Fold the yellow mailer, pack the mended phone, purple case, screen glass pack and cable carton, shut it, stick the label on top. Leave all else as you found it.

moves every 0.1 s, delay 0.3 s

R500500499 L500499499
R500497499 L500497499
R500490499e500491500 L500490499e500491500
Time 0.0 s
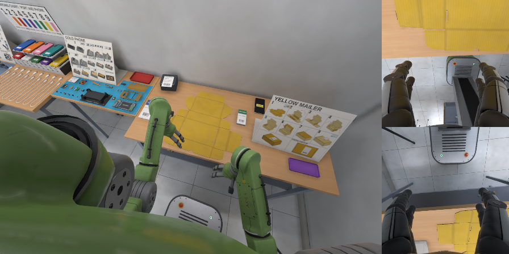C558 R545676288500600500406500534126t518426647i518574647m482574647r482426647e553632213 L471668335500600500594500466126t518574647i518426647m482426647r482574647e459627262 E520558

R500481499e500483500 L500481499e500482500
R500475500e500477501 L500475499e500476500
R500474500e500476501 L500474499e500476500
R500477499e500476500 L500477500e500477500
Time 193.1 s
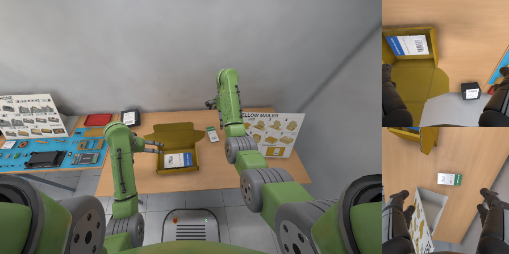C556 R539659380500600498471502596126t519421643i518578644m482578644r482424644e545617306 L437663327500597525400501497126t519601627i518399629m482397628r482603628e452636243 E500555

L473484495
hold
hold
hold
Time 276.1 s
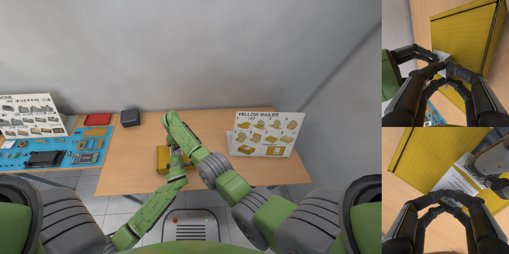C555 R478695350501600500433501425000t519493643i518505643m482505643r482493644e520619287 L481688329490571570509571430000t519508647i518495646m482496646r482510647e438637226 E500555

R501508493t499504500i500494498m500494497r500507497 L500500501t500485492i500517491m500515492r500477488
R502500493 L500503502t500478487i500526483m500525484r500468480
R503493494 L499503501i500528482m500526483
R506487497500498501500t500494503i500507503m500507503r500495503
R517486497501488501500t500495503 L500502499i500527484r500471482
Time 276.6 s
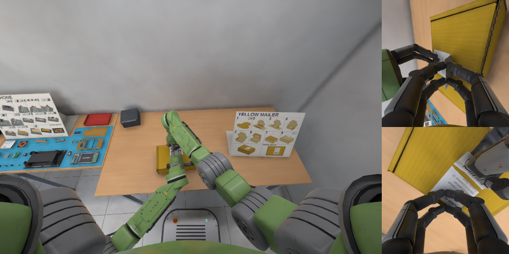C555 R478695349501600500433501425000t519493643i518505643m482505643r482493644e520619286 L481688329490571570509571430000t519508646i518495646m482496646r482509646e439637226 E500555

R522491496501482501500 Li500526484
R515497496500487500500 L501501498
Rr500499500
hold
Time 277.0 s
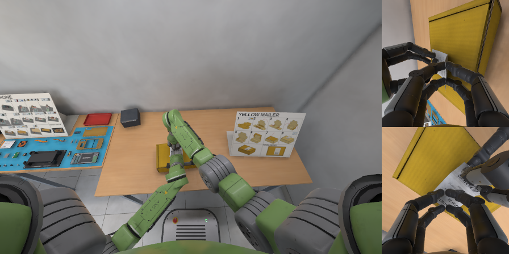C555 R482690347500600500438500421004t518490646i518509645m482509645r482490646e524620283 L481689330490571570510571430000t519506645i518496645m482496645r482507645e439637226 E500555

R500500500t500499500r500499500 L500500500t499481490i500525485m500524485r500472483
R497499498500503500500t500497500i500504501m500503501r500497500 Lt499484492i500520489m500520489r500476487
R493499496500508500500m500503500r500497500 Lt499487493i500517491m500516491r500480489
R490500496500512500500i500503500 Lt500489495i500514493m500514493r500482491
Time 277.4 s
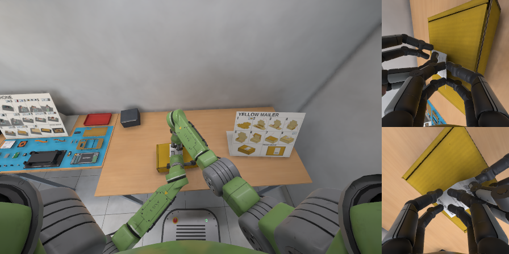C555 R485690347500600500448500415007t518488647i518512646m482512646r482488647e526620282 L481689330490571570509571430000t519506645i518496645m482497645r482507645e439637226 E500555

R489501497500512500500i500501500 Lt500490495i500513494m500512494r500484492
R491505497500509500500 L500501498i500511495m500511495r500485493
R493510497 L501501497t500491496m500510495r500486493
R496512497 L502501497500499500500i500510496
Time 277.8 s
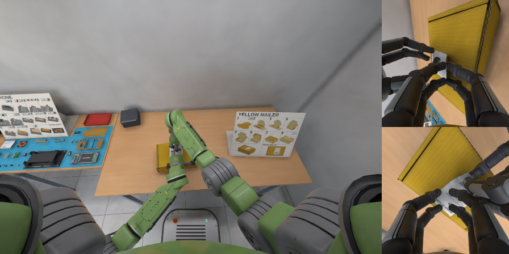C555 R482690346500600500440500420013t518485647i518515647m482514646r482486647e524620282 L481689330490571570509571430000t519507646i518496645m482496645r482507646e439637226 E500555

R499511498 L502502497m500509496
R501510498 L502503497t500491496i500509496r500487493
R502511498i500503501 L502502496m500509496
R502513498 L502502496
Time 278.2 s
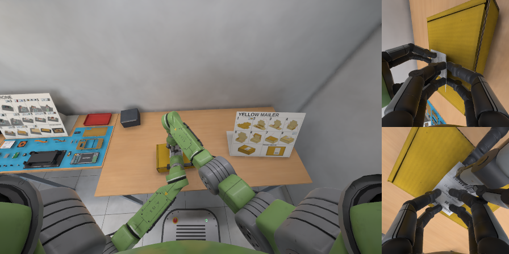C555 R479693345500600499434500425013t518485647i518514646m482515646r482485647e523620283 L481689329490571570510571430000t519507646i518496645m482496645r482507646e439637226 E500555

R502516497t500499500 L501502497
R502517497500500500500t500498500i500503502m500500501r500498501 L501500497
hold
Ri500504503r500498502
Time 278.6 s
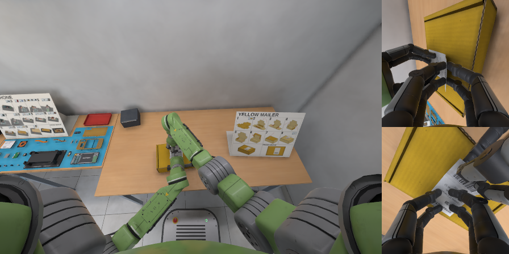C555 R479694346500600500433500425011t519486646i518514646m482515646r482486646e522621284 L481691329490571570510571430000t519507646i518495646m482496646r482507646e438637227 E500555

Rt499500500i500502501r500500501
Rt500504499i500496499m500495499r500505499
Rt500507497i500491497m500490496r500510496
Rt500508497i500490497m500489496r500511496 L500501501
Rt500505499
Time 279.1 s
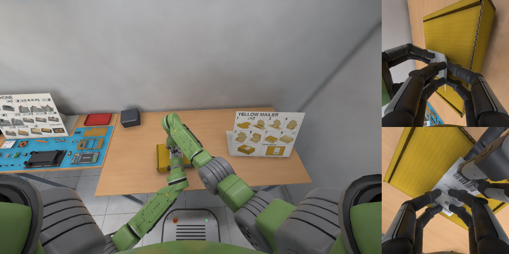C555 R478695347500600501433500426011t518486646i518513645m482514646r482486645e522621284 L481692329489570570510571430000t519507646i518495646m482495646r482507646e438637227 E500555

Lt500492496i500509496r500489495
hold
hold
Rt500500501i500499500m500499500r500502500 L500499500t500496498i500504498m500505498r500494497
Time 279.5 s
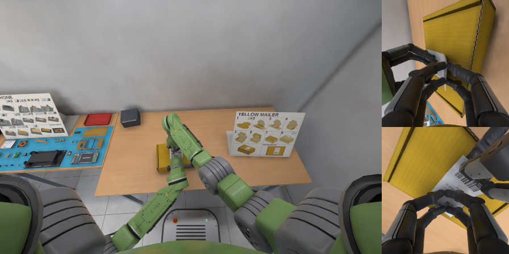C555 R479695347500600502433501425000t519492642i518505643m482507642r482494642e522621284 L481692329490571570510571430000t519507646i518495646m482495646r482507645e438637227 E500555

Rt500499502i500501501m500500501r500500501 L500498499t500499500i500501500m500500501r500499500
Rt500498503i500503502m500502502r500498502 L501498499t500501500i500499500m500499500r500501500
Rt500497503i500504502m500503502r500497502 Lt500502500i500498500m500498500r500501500
Lt500502499i500497500m500497499r500502499
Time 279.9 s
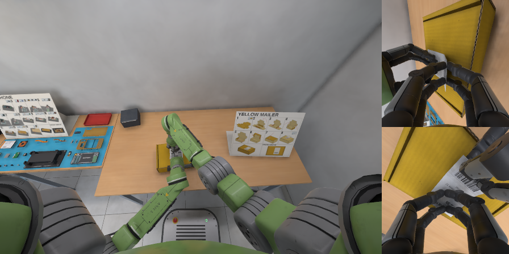C555 R478695347500600502433501425000t519492642i518505643m482507642r482494642e522621284 L481692328490571570510571430000t519507646i518495646m482495646r482507646e438637227 E500555

Rt500496503i500505503m500504503r500496503 Lt500502499i500497500m500497500r500502499
Rt500495503i500506503m500505503r500495503 Lt500502499i500497500m500497500r500503499
Rm500506503r500494503 Lt500502499
Ri500507503 Lr500502499
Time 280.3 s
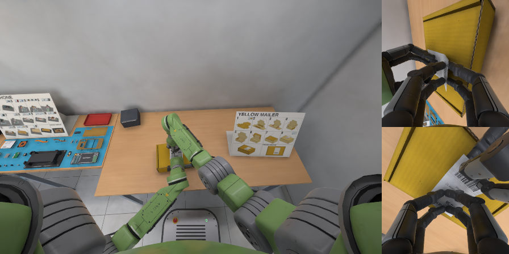C555 R479695347500600502433501425000t519492643i518506643m482507643r482493643e522621284 L481692328489571570510571430002t519511647i518493646m482493646r482510646e438637227 E500555

Rt500494503r500494503
Lr500500499
Rm500506503r500493503 L500498499t500499500
Ri500508503 Lr500499499
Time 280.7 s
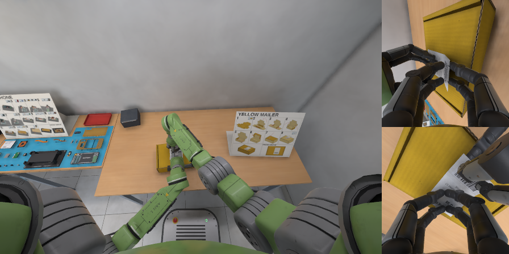C555 R478695347500600502433501425000t519492643i518506643m482507643r482493643e522621284 L481692328490571570510571430007t519513646i518491646m482490646r482513646e438637227 E500555

Rm500507503 L500498500t500498500r500498499
L500499499
L500499498500502500500r500498499
L500499496500504500500r500498499
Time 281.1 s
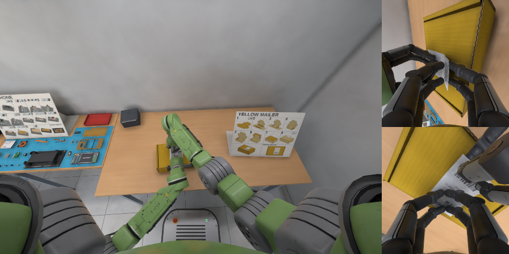C555 R478695347500600502433501425000t519491643i518507643m482507643r482493643e522621284 L481691328490571570510571430007t519513646i518490646m482490646r482513646e438637227 E500555

L500498496500505500500r500498499
L500498495500505500500
L500498493500505500500r500498499
L500498492500505500500t501498498r500499500
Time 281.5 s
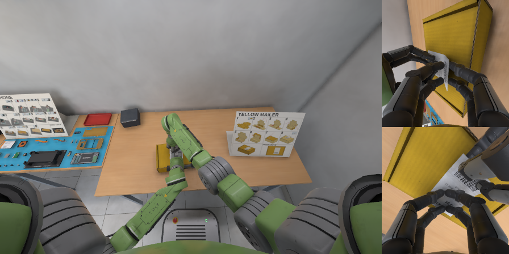C555 R478695347500600501433501425000t519491643i518507643m482508643r482493643e522621284 L482691328492571570508571430007t519513647i518490646m482490646r482512646e437637226 E500555

L501498491500506500500
L500498493500505500500t500501500i500498500m500498500r500500501
L500499494500504499500i500497500m500497500r500501501
Ri500506503m500505503r500495503 L500498495500503499500i500497501m500497501
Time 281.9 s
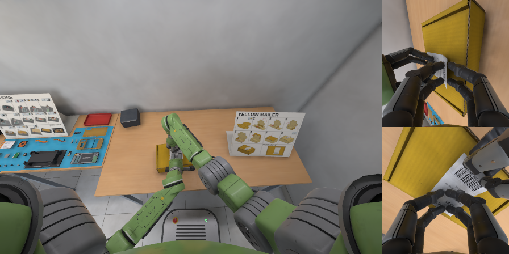C555 R478695347500600502433501425001t519491643i518508643m482508643r482492643e522621284 L482691326497570571503571430005t519511646i518490646m482490646r482511645e436636223 E500555

Rt500496503i500505503 L499498494499502500500r500501501
L499498495500502500500r500501501
L500499498500501500500
Ri500506503
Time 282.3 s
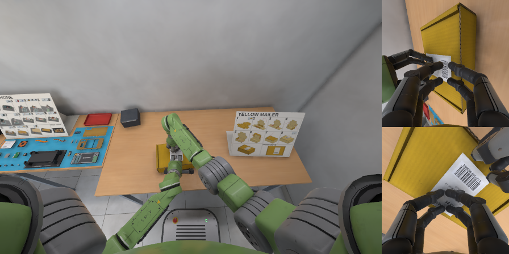C555 R478695347500600502433501425001t519491643i518508643m482508643r482492643e522621284 L482690323501570571499571430009t519512646i518488646m482488646r482512646e433635220 E500555

Rt500495503
hold
R502510495t500494503i500507503m500507503r500493503 L497496495
R502501494t500489503i500512503m500511503r500489503 L492487485
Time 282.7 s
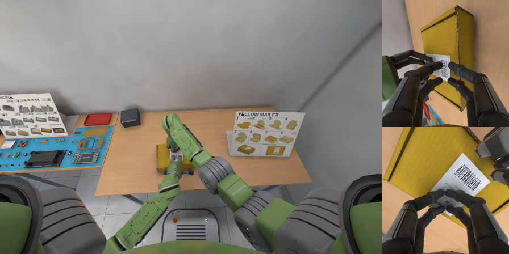C555 R478695347500600502433501425000t519491644i518507644m482508644r482492644e522621284 L482689322502570571499571430009t519512646i518487647m482487647r482513647e432634219 E500555

R502494494t500485503i500516503m500516503r500484503 L481479483495499504500t500506501i500494500m500494500r500506500
R502487495t500486501i500515502m500515502r500485502 L468476490487498512500t500512501i500489500m500489500r500512500e509497491
R501484496500503500500i500510501r500489501 L459477497480498518500t500516501i500484500m500484500r500516500e527505502
R501489493500509500500i500505500r500495500 L455478500477498520500t500518500i500482500m500482500r500518500
R501495492500514500500 L453480505477501518500t500518500i500481500m500481500r500519500
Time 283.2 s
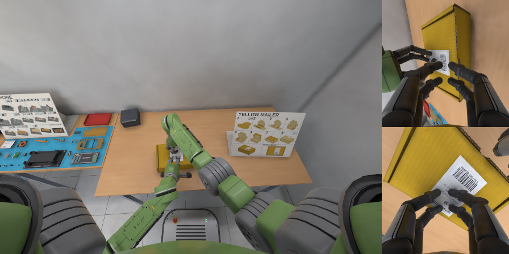C555 R479694345500600500433500425019t519482647i518516646m482517646r482484646e523621282 L478685316500572569498569428011t519513646i518486647m482486647r482514647e429631214 E500555

R501499491500516500500 L451485512477507515500t500518500i500481500m500481500r500519500
R500499491500517500500 L450490518478514510500t500518500i500481500m500481500r500519500
R500499490500516500500 L451495523479520505500t500514499i500484499m500484499r500515499
R501500488499518500500 L451498526479524501500
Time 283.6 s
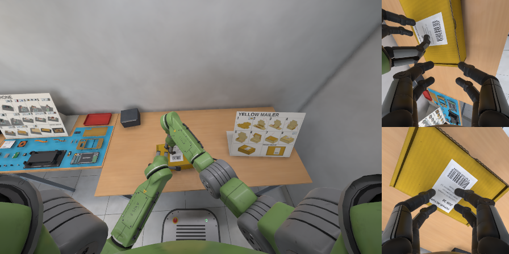C555 R479689343500600500426501433036t519474646i518526647m482526647r482474647e523621280 L460676316480587546484543411052t519535647i518467647m482467647r482533647e441632218 E500555

R502501485499521500500 L451498528479526499500
R503502483500523500500 L462498522484521499500i500498500m500498500r500502500
R503503482500524500500 L480498511492511500500
R503506485500519500500
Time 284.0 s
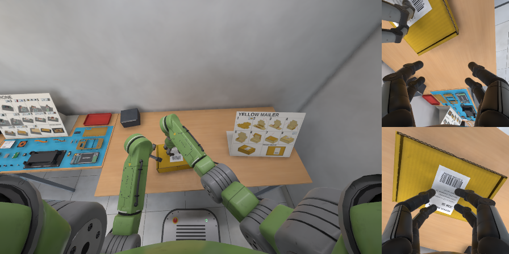C555 R479689339500600500412500453036t519474646i518526647m482526647r482474647e525623277 L439674324482596523457514411090t519553647i518447646m482447647r482552647e452633235 E500555

R502511490500510500500
R502516495
R501518498
R500514500
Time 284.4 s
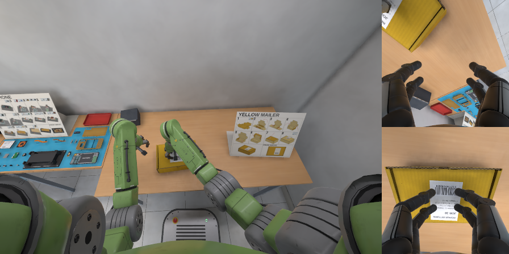C556 R480691332500600500401500483036t519474646i518526647m482526647r482474647e528627271 L429674329487598512441502419093t519554646i518445646m482445646r482554646e451632248 E500555

R502513499
Rr500502501
Rm500502501
Rt500502499i500497499m500498500r500503500
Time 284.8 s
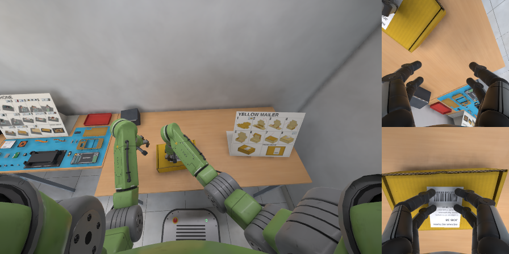C555 R479695333500600501401500486036t519474646i518526646m482524646r482472646e527629272 L429674330486598512441502419093t519554646i518445646m482445646r482554646e451632249 E500555

Rt500506499i500491498m500492499r500508499
Rt500508498i500489497m500490498r500511498
Ri500490498m500489498
Rt500503499i500497499m500494499
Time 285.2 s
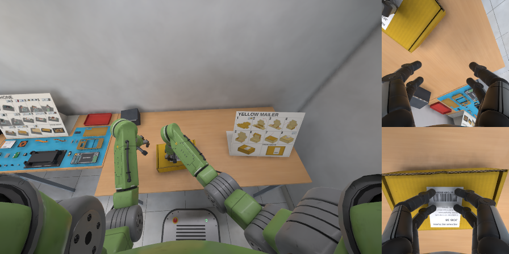C555 R479695333500600502401500486036t519474646i518526646m482524646r482472646e527629272 L429674330486598512441502419093t519554646i518445646m482445646r482554646e451632250 E500555

Rt500500501i500502501m500501501r500502501 L500499500
Rt500498502i500505502m500505502r500499502
Rt500497502i500506502m500506503r500497503
Ri500506502m500507503 L500500500
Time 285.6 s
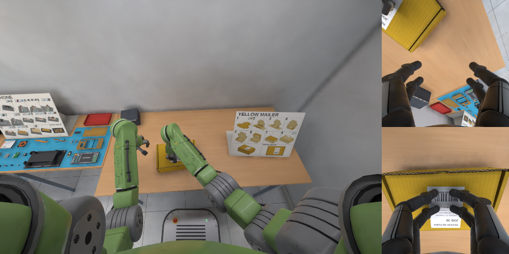C555 R479695333500600501401501486019t519480644i518515643m482515643r482481643e527629272 L429674330486598512441502419093t519554646i518445646m482445646r482554646e450632249 E500555

Rt500496501m500507502r500496502
R502507498i500506501m500508502r500496502
R504490498t500496501
R508471499i500506501m500507502r500495502
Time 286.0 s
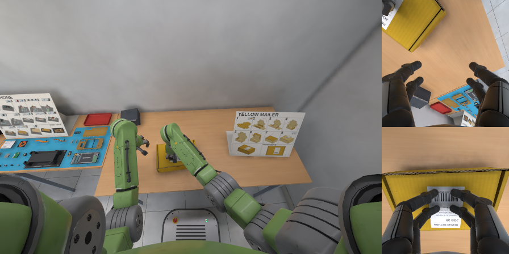C555 R479695333501600501401501486023t519479645i518518644m482516644r482480644e527628273 L429673330486598512441502419093t519554646i518445646m482445646r482554646e451632249 E500555

R518462502500498501500t500491502i500510502m500511502r500490502
R531468502500496500500t500480502i500521502m500522502r500478502
R543479503499495500500t500473501i500528501m500528501r500472501
R550485505499495500500t500478499i500523499m500523499r500477499e520493492 Le500501501
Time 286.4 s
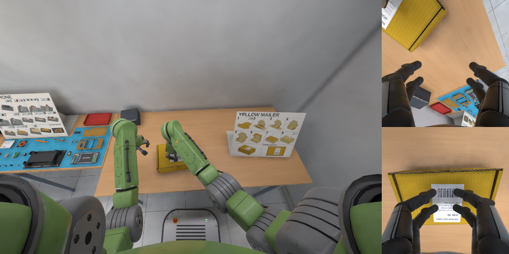C556 R482688332500600500401500486033t519475646i518524645m482524646r482476646e529627270 L430674329486598512441502419093t519554646i518445646m482445646r482554646e451632248 E500555

R554490506499495500500i500514499
R554490507500494499500m500506499
R553490506500494499500
R553489505500495499500
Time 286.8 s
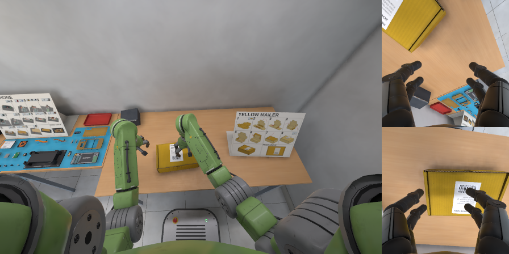C555 R499681334499600500402499479087t519448647i518551647m482551647r482449647e536626268 L429674329486598512441502419093t519554646i518445646m482445646r482554646e451633248 E500555

R554489505500495499500
R551490505500495499500
R533494503
R514498501
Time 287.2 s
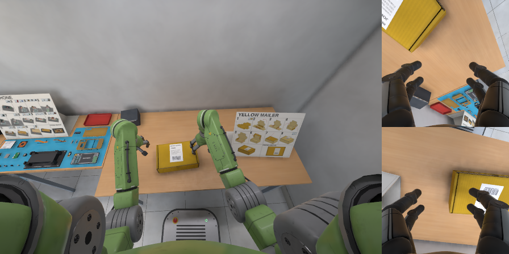C555 R520677337499600500404499472093t519445646i518554647m482554646r482446646e543625264 L429674329486598512441502419093t519554646i518445646m482445646r482554646e451633248 E500555

R502499500
hold
hold
hold
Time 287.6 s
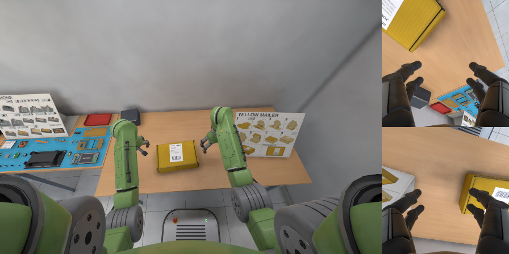C555 R531675338499600500405499469093t519445646i518554647m482554646r482446646e546623263 L429674329486598512441502419093t519554646i518445646m482445646r482554646e450633248 E500555

hold
R501499498
hold
hold
hold
